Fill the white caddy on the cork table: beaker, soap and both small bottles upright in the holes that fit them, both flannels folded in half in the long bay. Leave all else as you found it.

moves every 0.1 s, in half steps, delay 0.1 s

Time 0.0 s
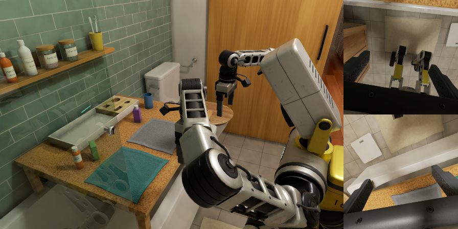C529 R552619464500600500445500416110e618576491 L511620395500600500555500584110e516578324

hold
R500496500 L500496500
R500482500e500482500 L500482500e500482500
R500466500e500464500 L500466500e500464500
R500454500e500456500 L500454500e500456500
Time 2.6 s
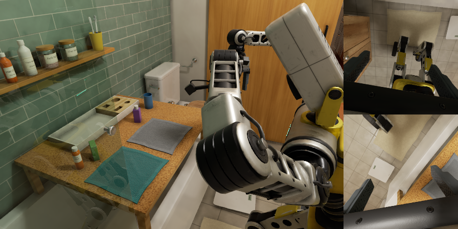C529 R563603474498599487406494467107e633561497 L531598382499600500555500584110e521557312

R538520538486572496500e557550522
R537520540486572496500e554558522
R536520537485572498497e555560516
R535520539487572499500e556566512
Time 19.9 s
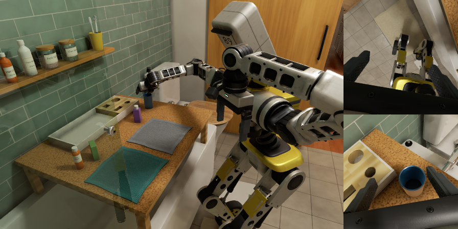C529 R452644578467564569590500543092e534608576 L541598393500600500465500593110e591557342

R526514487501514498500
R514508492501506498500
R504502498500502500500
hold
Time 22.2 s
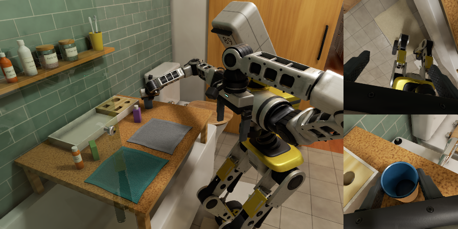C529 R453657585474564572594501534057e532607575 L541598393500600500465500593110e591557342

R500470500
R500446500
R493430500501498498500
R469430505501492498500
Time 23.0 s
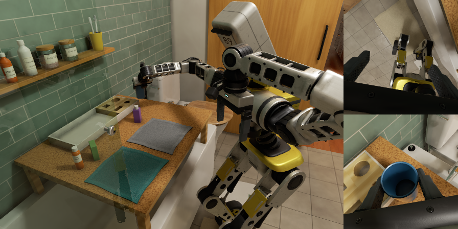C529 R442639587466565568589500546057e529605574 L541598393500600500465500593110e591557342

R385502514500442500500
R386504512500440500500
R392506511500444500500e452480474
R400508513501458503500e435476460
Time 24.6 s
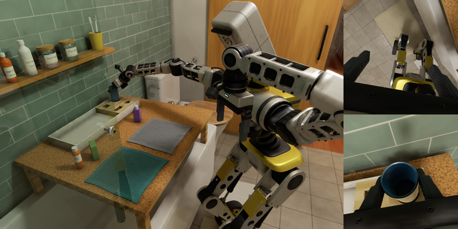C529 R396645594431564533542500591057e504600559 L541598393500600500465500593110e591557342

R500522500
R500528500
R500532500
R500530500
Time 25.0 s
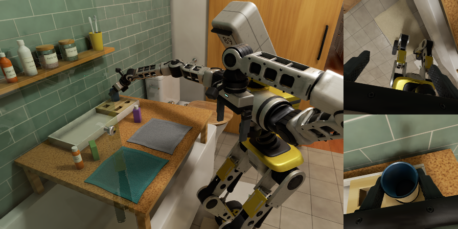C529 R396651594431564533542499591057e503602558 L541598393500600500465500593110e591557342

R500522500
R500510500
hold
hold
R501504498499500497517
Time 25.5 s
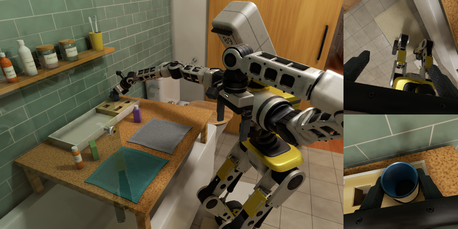C529 R396655594430564533542500591057e502604557 L541598393500600500465500593110e591557342

hold
hold
hold
hold
hold
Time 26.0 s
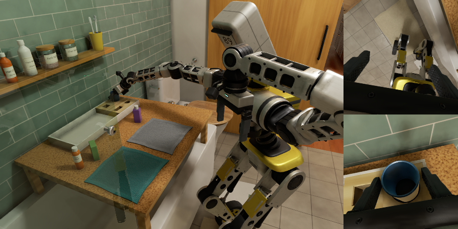C529 R396655594431565532542500591074e502604557 L541598393500600500465500593110e591557342

R504490498
R509476496
R518454492
R526438487
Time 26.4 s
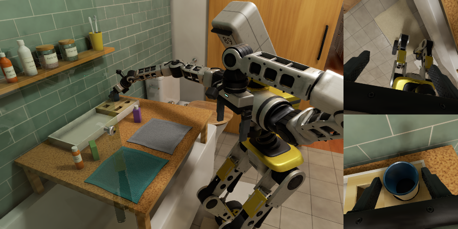C529 R398652593431565533542499591074e504602559 L541598393500600500465500593110e591557342

R533430482
R539434472500498500500
R551452453500494500500
R562474437500492500500
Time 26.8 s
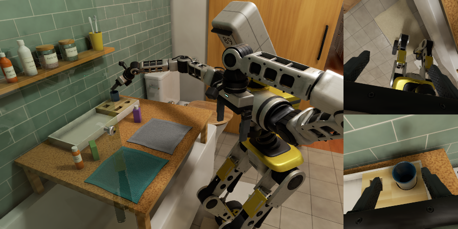C529 R406637588431565532541500591074e514599567 L541598393500600500465500593110e590557342

R568492426500486500500
R567502421499480502500
R568510419500478500500e562534520
R569514418498480499497e558538515
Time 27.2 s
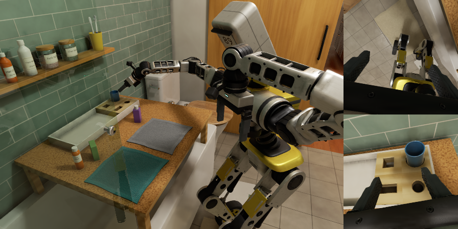C529 R420635572427564524531500595074e529605574 L541598393500600500465500593110e590557342

R569514418498480499497
R570516420498478499500
R570520420501480498500
R567522421501482498500
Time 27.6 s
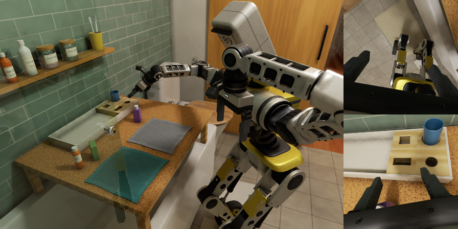C529 R436638554424563513516500599071e541612577 L541598393500600500465500593110e590556342

R561524427498486499500e534518501
R554524439498490499500e528518500
R540520456
R525516473
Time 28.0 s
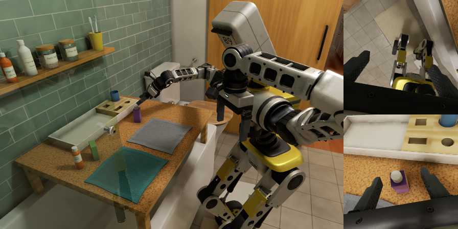C529 R448642540423563506508500600071e549616578 L541598393500600500464500593110e590557342

R512508488
hold
hold
R493510500500498500500
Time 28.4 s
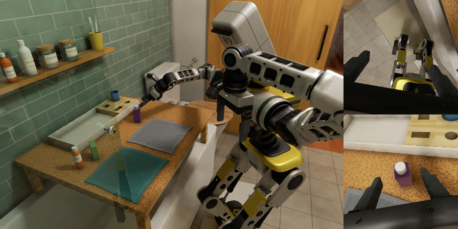C529 R451643538423564506508500600071e550616578 L541598393500600500465500593110e591557342

R486522501501498498495
R477538500
R469548501498500499487
R468548502
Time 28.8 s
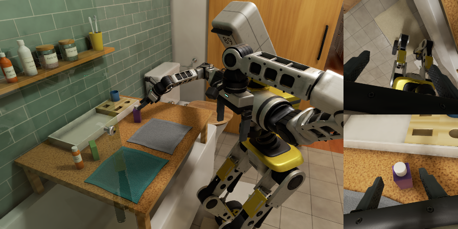C529 R447649538424564505507500600058e548615578 L541598393500600500465500593110e591557342

R470538503500500500496
R476528502
R481520501
R490510501
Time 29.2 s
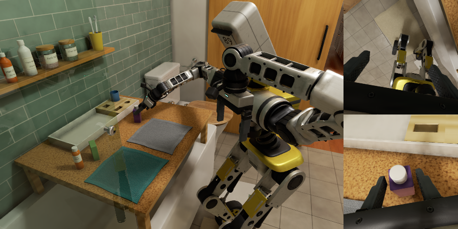C529 R441657538424565505507500600054e541612577 L541598393500600500465500593110e591557342

hold
hold
R500500500500500500475
hold
hold
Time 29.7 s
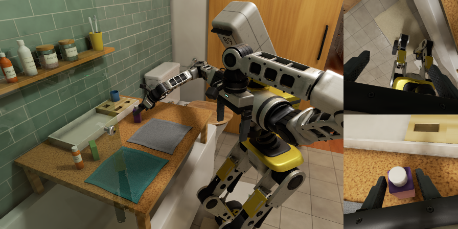C529 R440658538424564505507500600050e540611577 L541598393500600500465500593110e591557342

hold
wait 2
R500488500
R497472501
R486448508500502500500
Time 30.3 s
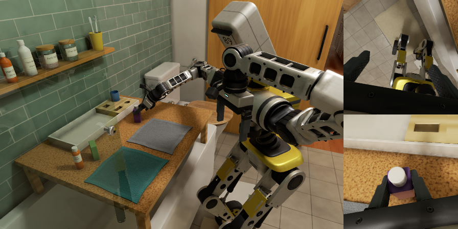C529 R440657538424565505507500600037e540611577 L541598393500600500465500593110e591557342

R471430518500504500500
R447434531500508500500
R427450545500510500500
R415470554500518500500
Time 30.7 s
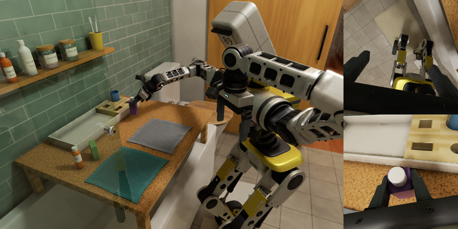C529 R433645542424565508510500599037e536609576 L541598393500600500465500593110e591557342

R410484559502524501500
R407496559502526501500
R409502560499526502500
R409504560499526502500
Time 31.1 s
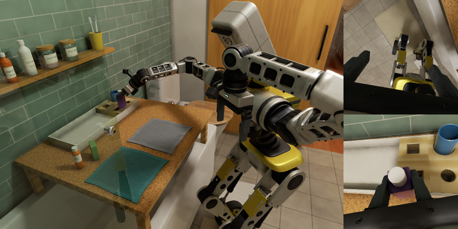C529 R414640555427565519525500597037e521602571 L541598393500600500465500593110e591557342

R410506559502524501500e420470439
R416508553502516501500e421476433
R426504547502510501500e428496433
R447506536502506501500e447508444
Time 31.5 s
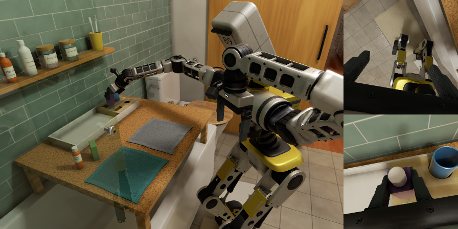C529 R394642567430565531541500591037e504596558 L541598393500600500465500593110e591557342

R466506522502504501500
R486502513
hold
R500500500
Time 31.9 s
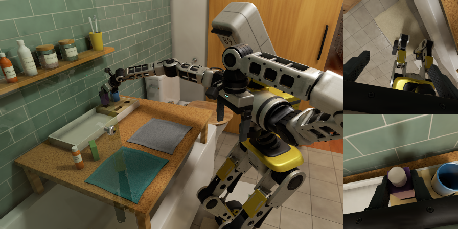C529 R386643572431565533544500590037e495597549 L541598393500600500465500593110e591557342

hold
hold
R500508500
R497516501
R497520501
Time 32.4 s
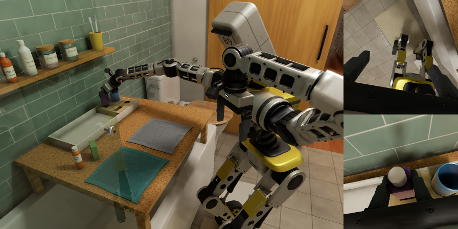C529 R386643572431564533544500590037e495598549 L541598393500600500465500593110e591557342

R500520500
R500520500
R500522500
R500526500
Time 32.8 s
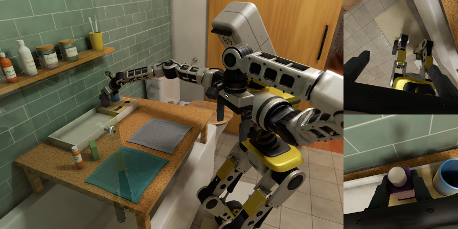C529 R386648572431564533544500590037e494600548 L541598393500600500465500593110e591557342

R500532500
R500528500
R500522500
R500512500
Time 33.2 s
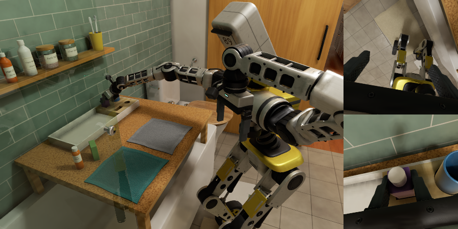C529 R386654572431564533544500590037e494603547 L541598393500600500465500593110e591557342

hold
hold
R500502500500500500517
hold
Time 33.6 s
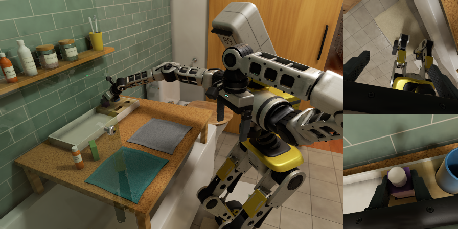C529 R386655572431564533544500590037e493603547 L541598393500600500465500593110e591557342

hold
hold
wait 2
R506486497
R513470494
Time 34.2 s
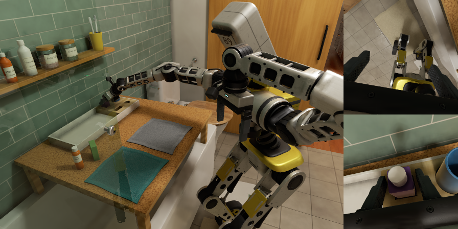C529 R386656572431564533544500590054e493603547 L541598393500600500465500593110e591557342

R522446490
R529432482
R529428466498496499500
R524434447499494497503
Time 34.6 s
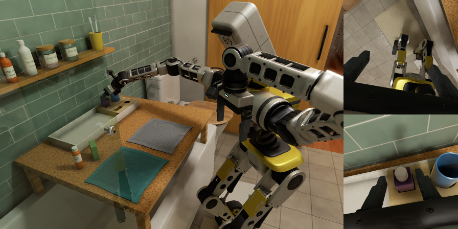C529 R391643569431564533543500590054e499597554 L541598393500600500465500593110e591557342

R515452414499490497500
R508472384499486497505e496476491
R502488367501478498500
R502494362499472497500
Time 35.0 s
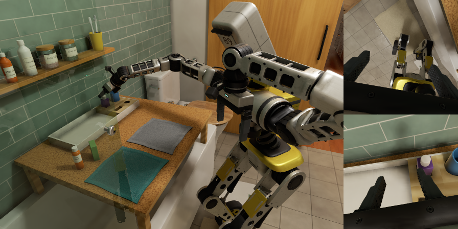C529 R394634548429566526535500594059e502593556 L541598393500600500465500593110e591557342

R504502363498468496500
R504506363499468497504
R504506363500468496500e475488464
R505506361500470496500e469484454
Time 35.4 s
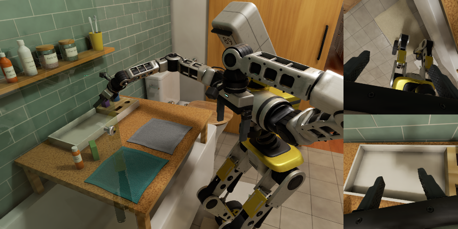C529 R395634518426567509512499599063e498591551 L541598393500600500465500594110e591557342

R505506361499470497500e469486450
R504508363499470497504
R505508364499468497500
R505510364500468496500
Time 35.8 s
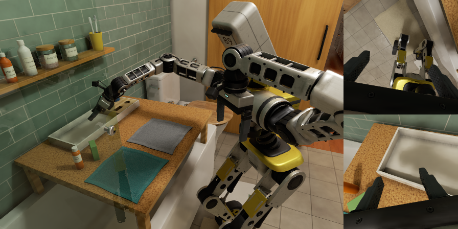C529 R396636488428569493489499599067e491588540 L541598393500600500464500593110e591557342

R507514365500474496500
R505518369499480497500e473502419
R505520380498484499500e477504420
R505520396498488499500
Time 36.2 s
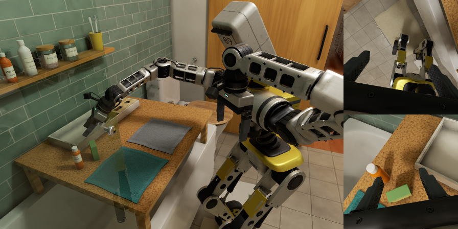C529 R397639459432571480471500596067e484589524 L541598393500600500465500593110e591557342

R504516426500492500500
R501508454
R499504481500498500500
hold
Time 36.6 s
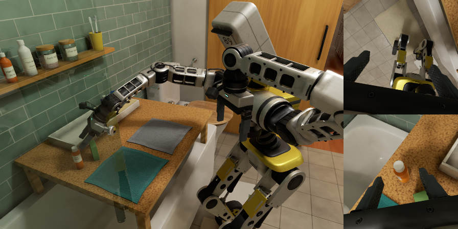C529 R398642444434571476466500594067e482591511 L541598393500600500465500593110e591557342

hold
hold
R495510497
R489522496500500500496
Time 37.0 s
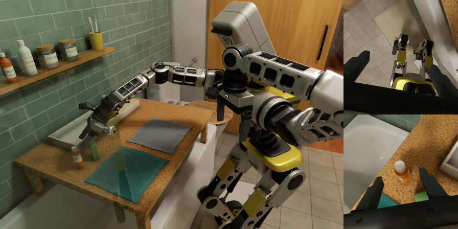C529 R398642444434571476466500594067e482591511 L541598393500600500465500593110e591557342

R479540492499500502500
R471550490499500502492
R472550488
R474542489500500500495
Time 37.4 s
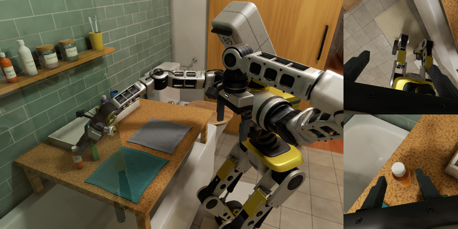C529 R393651443434571476466500594055e481597506 L541598393500600500465500593110e591557342

R478532494
R482522494
R490510497
hold
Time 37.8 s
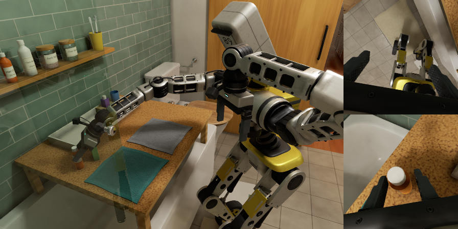C529 R388658441434571476466500594050e481604498 L541598393500600500465500593110e591557342

hold
R500500500500500500476
hold
hold
hold
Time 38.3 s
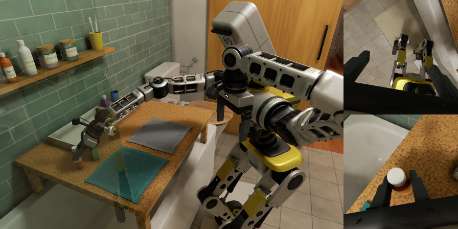C529 R388658441434571476466500594033e481604497 L541598393500600500465500593110e591557342

hold
hold
R500486500
R499468502
R500440504
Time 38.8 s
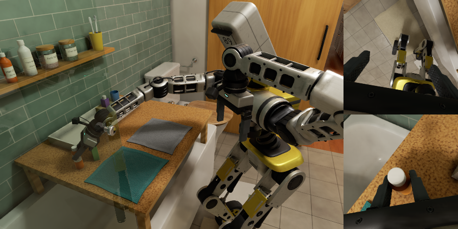C529 R388656441434571476466500594032e481604498 L541598393500600500465500593110e591557342

R503420511500502500500
R510416538500506500500
R514426571500512500500
R519444602500514500500
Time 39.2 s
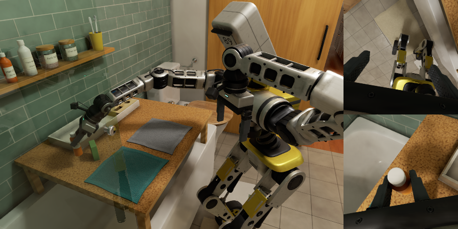C529 R389642444433571477468500595032e481595504 L541598393500600500465500593110e591557342

R524460621500516500500e522458605
R526478633500524500500
R527492636500530500500
R527502636501534498500
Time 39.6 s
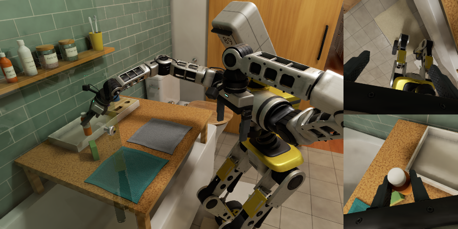C529 R395632473430570489484500599032e485586526 L541598393500600500465500593110e591557342

R526506638501534498500
R528508639500532500500
R529510637500532500500e544510572
R529510637500532500500e544508563
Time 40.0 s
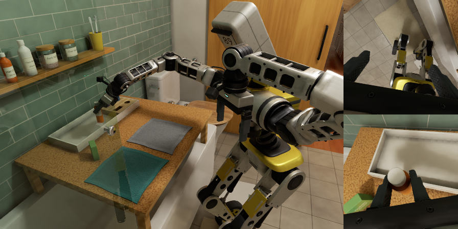C529 R401633503429570506508500600032e494587544 L541598393500600500465500593110e591557342

R528510634500530500500
R530512635501530498500
R530512635501532498500
R528512634500532500500
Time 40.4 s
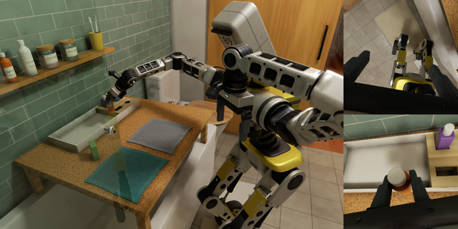C529 R407636533433571522531500595032e504591558 L541598393500600500465500593110e591557342

R528512634500532500500
R531514634500526500500
R530518631502520501500
R527518620502516501500
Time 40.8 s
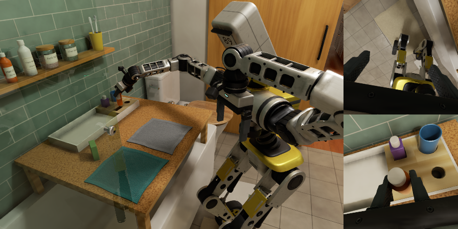C529 R414639562439571535550500586032e514597566 L541598393500600500465500593110e591557342

R523516604500512500500
R517514575500508500500
R510508546
R504502521500502500500
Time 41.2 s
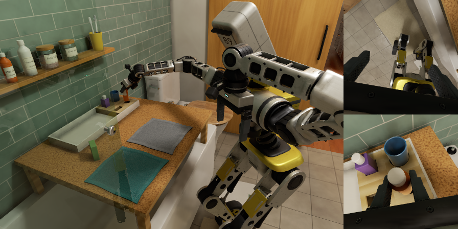C529 R418642582442571540557500582032e521601571 L541598393500600500465500593110e591557342

hold
hold
hold
hold
hold
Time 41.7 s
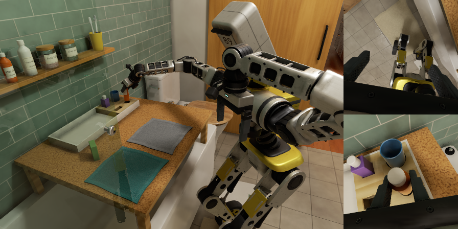C529 R418642584442571540558500582032e522602571 L541598393500600500465500593110e591557342

R500510500
R500520500
R500524500
R500526500
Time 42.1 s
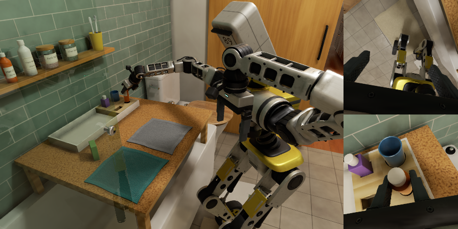C529 R418645584442571540558500582032e522602571 L541598393500600500465500593110e591557342

R500530500
R500536500
R500534500
R500528500
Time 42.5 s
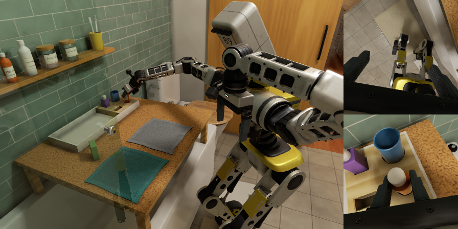C529 R418652584442571540558500582032e521602571 L541598393500600500465500593110e591557342

R500516500
hold
hold
R500500500500500500518
hold
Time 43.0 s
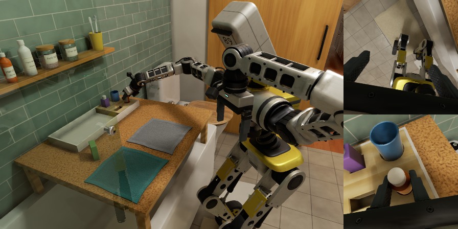C529 R418655584442571541558500582032e520602570 L541598393500600500465500593110e591557342

hold
hold
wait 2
R505486496
R511470493
